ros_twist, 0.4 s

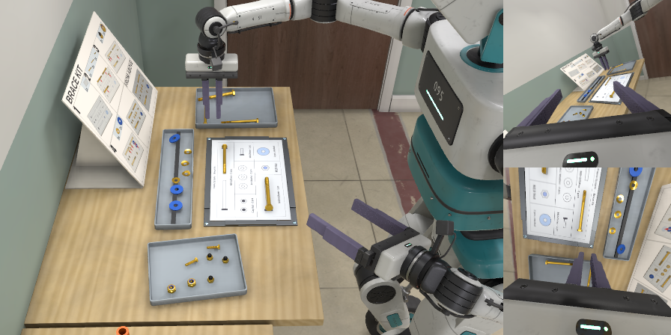R 577 -358 81, 0 3 -100, 100 -6 0, 18. L 364 163 214, 60 -80 -7, -77 -55 -33, 128. Camera 619 926 1017, -9 -75 -66, -100 10 2

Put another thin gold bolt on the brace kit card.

right_twist: {linear: {x: 0.028, y: -0.111, z: -0.012}, angular: {x: -0.68, y: 0.04, z: 0.00}}
right_gripper: {position: 0.018}
left_twist: {linear: {x: 0.000, y: 0.000, z: 0.000}, angular: {x: 0.00, y: 0.00, z: 0.00}}
left_gripper: {position: 0.128}
